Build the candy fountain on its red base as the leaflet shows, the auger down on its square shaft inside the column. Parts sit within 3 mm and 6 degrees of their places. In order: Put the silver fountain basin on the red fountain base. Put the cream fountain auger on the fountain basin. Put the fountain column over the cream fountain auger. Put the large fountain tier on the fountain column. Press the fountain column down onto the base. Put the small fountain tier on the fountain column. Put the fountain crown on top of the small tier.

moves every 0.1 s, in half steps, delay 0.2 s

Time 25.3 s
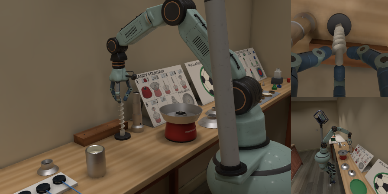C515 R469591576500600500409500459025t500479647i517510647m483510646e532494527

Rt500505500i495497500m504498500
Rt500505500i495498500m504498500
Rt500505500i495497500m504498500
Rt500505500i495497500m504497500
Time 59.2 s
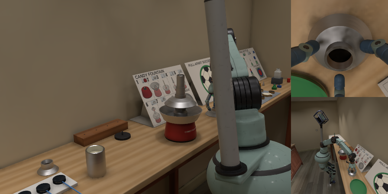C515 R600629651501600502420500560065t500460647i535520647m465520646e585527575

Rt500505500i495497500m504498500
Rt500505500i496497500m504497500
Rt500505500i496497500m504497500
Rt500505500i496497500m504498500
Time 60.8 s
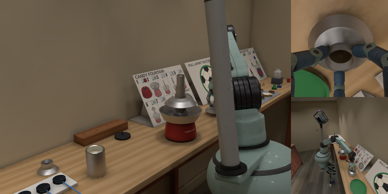C515 R601622651502600504420499560038t500475645i524514646m475514646e585523573

R499420497528500495500
R500428496530500496500
R499440497528500497500
R499458497519500497500
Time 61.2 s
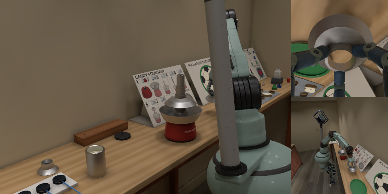C515 R600605651504597523420490559038t500475645i524514646m476514646e583507563

R500476500512500498500
hold
R500498500
hold
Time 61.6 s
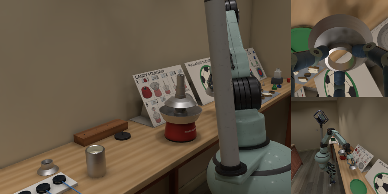C515 R600597651506593535420483557038t500475645i524514646m476514646e581498554

hold
B500502500
Rt500531483m540479471 B500508500
B500515500
B499522500
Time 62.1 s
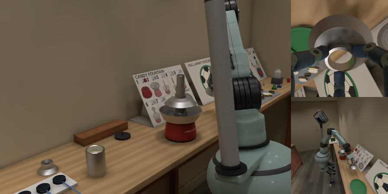C515 R600597651505593535420483557038t500475645i524514646m476514646e580497554

B499527500
B499530500
B500531499
B500530499
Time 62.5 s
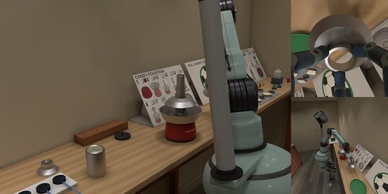C515 R595597644505593535420483557038t500475645i525514646m476515646e575497547

B499527500
B499521500
B500514500
hold
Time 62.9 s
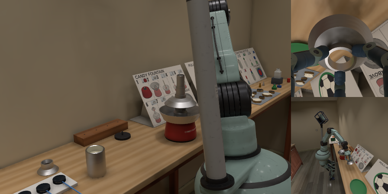C515 R586597634506593535420483557038t500475645i525514646m476515646e566497537

hold
hold
hold
Ri460478470
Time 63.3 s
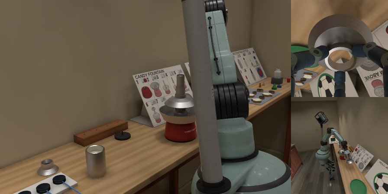C515 R584597631506593535420483557038t500475645i525514646m476515646e564497534

hold
hold
R500484500
R500466500
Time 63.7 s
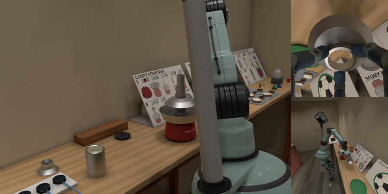C515 R584597631506593535420483557038t500475645i525514646m476515646e564497534

R501444498
R500426500
R497410497
R491402490500498500500
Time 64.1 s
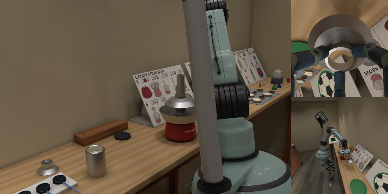C515 R584590631506593535420483557038t500475645i525514646m476514646e564495532

R482406475498496499500
R472416460498494499500
R460434441496490498500
R451448431496488498500
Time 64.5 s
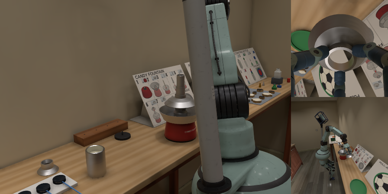C515 R582570629505593535419483556038t500475645i525514646m476514646e562489524

R446460424496488500500
R444468422494488499500
R444472422492488499500m539478470
R443472421487488499500
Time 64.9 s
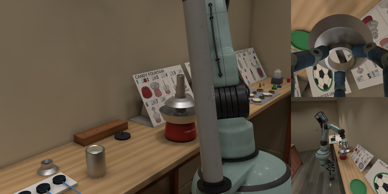C515 R572557614503594534414485550038t500475645i525514646m476514646e558480509

R444470422485486500500
R444470422482486501500
R444472422480488500500
R444472423477488499500
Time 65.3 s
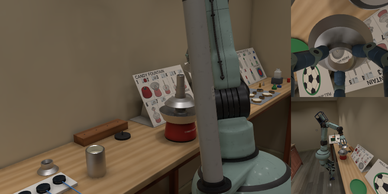C515 R560551596502596527410490542038t500475645i525514646m476514646e554475494

R442472423477486499500
R445480426476488500500
R458510441480490500500
R469536461485492500500
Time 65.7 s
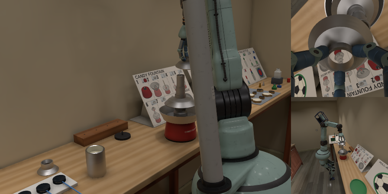C515 R548544578501599513406497534038t500475645i525514646m476514646e553473484

R485542480
R495532496
R498516499
R500506500
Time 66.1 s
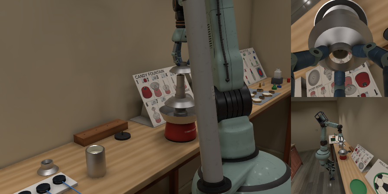C515 R541550568501600502404501529038t500475645i525514646m476514646e553473482

hold
hold
R499504513
R497510527497500501500
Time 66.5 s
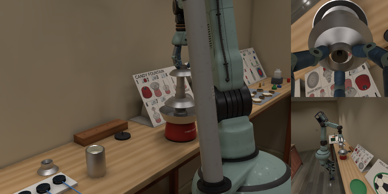C515 R541552568501600502404500529038t500475645i525514646m476514646e553473483

R497516532
R496520529
R497522516
R498522504
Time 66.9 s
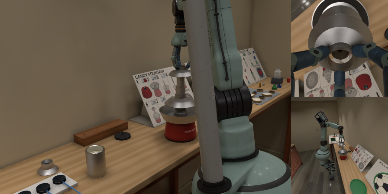C515 R541554573501600500404500529038t500475645i525514646m476514646e552474488

R501520498
R501522498
R500526500
R500532500
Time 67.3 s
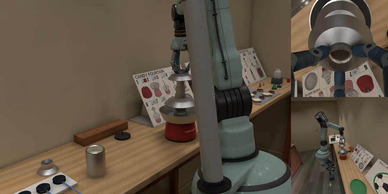C515 R540559575500600501404500529038t500475645i525514646m476514646e551475491

R500538500
R500540500t500530484i460478470m540479470
R500534500
R500526500
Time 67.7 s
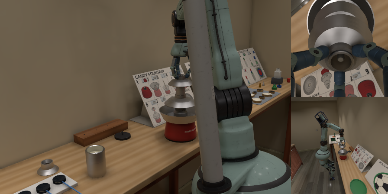C515 R540566575500600501404500529038t500475645i525514646m476514646e551475493

R501520498
R500516500
R500510500
hold
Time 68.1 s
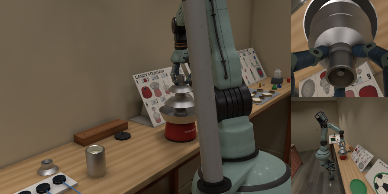C515 R540572575500600501404500529038t500475645i525514646m476514646e551476495

hold
R500502500t500516494i477487489m523488489
R500500500t500501500i499500500m501500500
Rt500498500i501501500m499501500
R500496500t500496500i503502500m497502500
R500482500t500489500i508505500m492505500
R500464500t500486500i511506500m489506500
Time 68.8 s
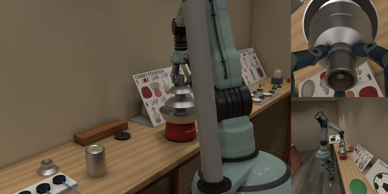C515 R540573575500600501404500529043t500473646i527515646m474515646e550476495

R499438497t500490500i507504500m492504500
R492420492501498503500
R469434471507492505500
R444460448513484506500
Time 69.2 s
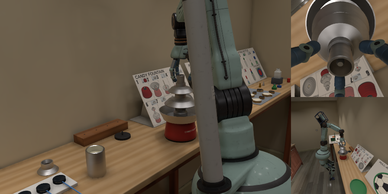C515 R540565574500600501404500529066t500459646i536521646m465521646e551475492

R431494433517480507500
R425522431517478507500
R422534434514478508500
R420536437511476509500
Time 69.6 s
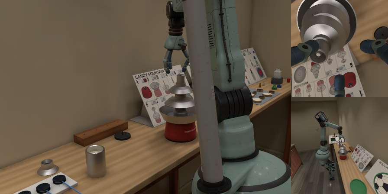C515 R530556565496599510402494519067t500458646i536521646m464521646e553472477

R418538437509476508500
R416538438508476508500
R415538439506476507500
R414540441504474506500
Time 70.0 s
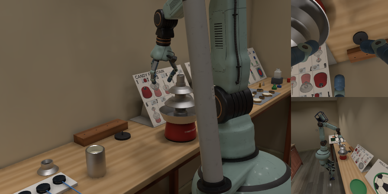C515 R512564550488598518401488501067t500458646i536521646m464521646e559471468

R415542444504474506500
R414542446502474505500
R413540445500474504500
R412540447500476504500
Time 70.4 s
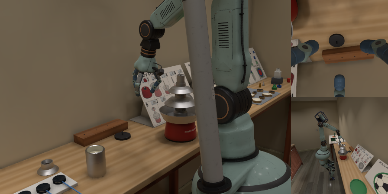C515 R494572537481596520403485481067t500458646i536521646m464521646e561471472

R409540448499476502500
R408540450499474502500
R408540452498474499500
R406538455498476499500
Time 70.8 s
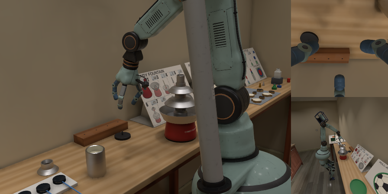C515 R475581525477596517408484464067t500458646i536521646m464521646e552472479

R403538456497476497500
R403538458498478495500
R400536464497480492500
R397534466496480489500
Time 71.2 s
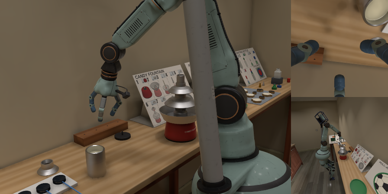C515 R454589514476597511416486447067t500458646i536521646m464521646e536477485

R395532470494480489500
R396530473495482487500
R397530475496482485500
R399536476496482483500
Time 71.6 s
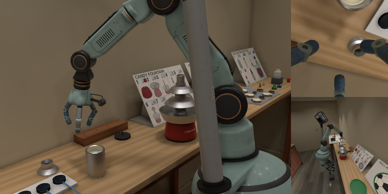C515 R432596506483598506424491435067t500458646i536521646m464521646e514487487

R408554480496486485500
R424570485497488488500
R452580490499492493500
R476580494
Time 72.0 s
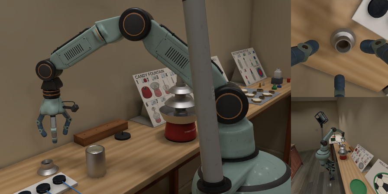C515 R411605500496600501432498426067t500458646i536521646m464521646e492507487

R490560498499500502500
R497540501
R499520502
R502506501
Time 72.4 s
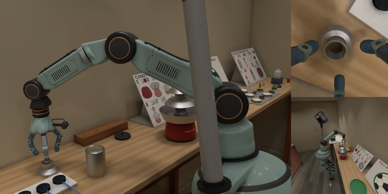C515 R404621498500600500435500424067t500458646i536521646m464521646e482522487

hold
hold
R493504506
R489512510
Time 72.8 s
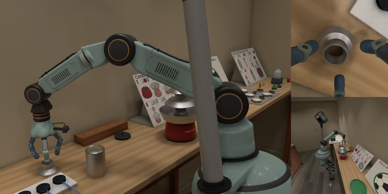C515 R404624499500600500435500424067t500458646i536521646m464521646e482523487

R492524509
R496532505
R497528501
R500520500
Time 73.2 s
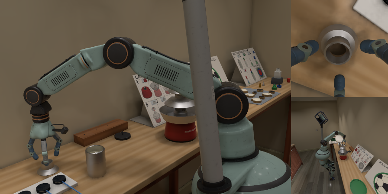C515 R403626500500600500435500424067t500458646i536521646m464521646e480527488

R500510500
hold
hold
R500500500t500504500i496498500m504498500
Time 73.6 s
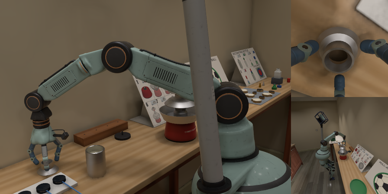C515 R402631500500600500435500424067t500458646i536521646m464521646e479529488

hold
Rt500504500i496498500
Rt500504500i496498500m504498500
Rt500504500i496498500
Rt500504500i496498500m503498500
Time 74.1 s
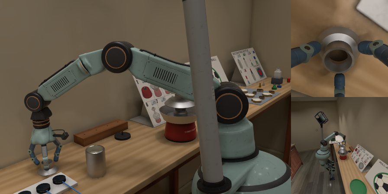C515 R402631500500600500435500424060t500462646i533519646m467519646e479529488

Rt500504500i496498500m503498500
Rt500504500i496497500m503498500
Rt500504500i496497500m503498500
Rt500504500i496498500m503498500
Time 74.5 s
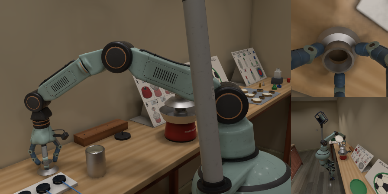C515 R402631500500600500435500424050t500467646i528517646m471517646e479529488

Rt500504500i496498500m503498500
Rt500499500i499499500m500500501
Rt500512496i484490493m516491494
Rt500525488i469482481m531482482
R500498500t500534481i461477470m539477471
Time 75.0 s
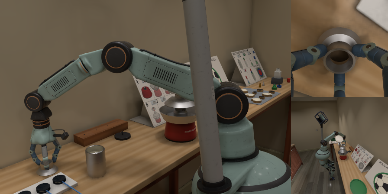C515 R402631500500600500435500424044t500470647i525515647m473516647e479529488

R500484500i462479471
R500464500t500532483
R500440500t500531483m537476473
R502422501
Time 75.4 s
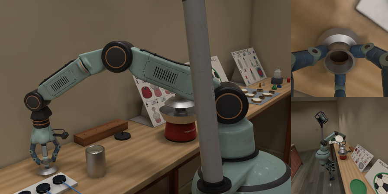C515 R402630500500600500435500424039t500473645i523513645m476515645e479529488

R507406505499502502500
R516400509500504504500
R533406519504508511500
R550418530505512518500
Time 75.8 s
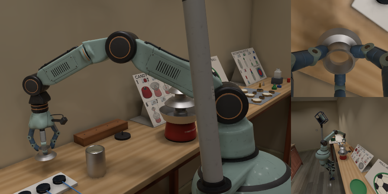C515 R403613501499600500435499424039t500473645i523513645m475515645e484520488

R567436537506518522500
R577452544505520524500
R582462548506520522500
R583466549505522519500
